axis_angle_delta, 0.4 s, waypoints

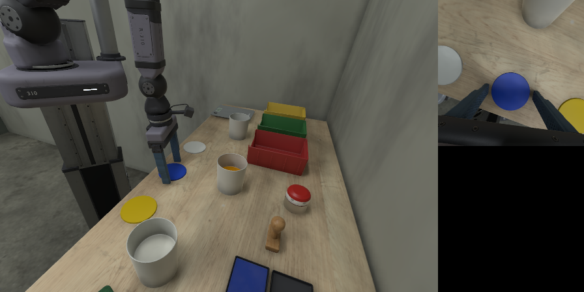R 222 263 854, 6 10 -99, 85 -53 0, 104. Camera 750 161 1268, -76 39 -52, 43 90 5

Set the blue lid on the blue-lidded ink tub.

position: 0.0 0.0 0.0; gripper: 7.6
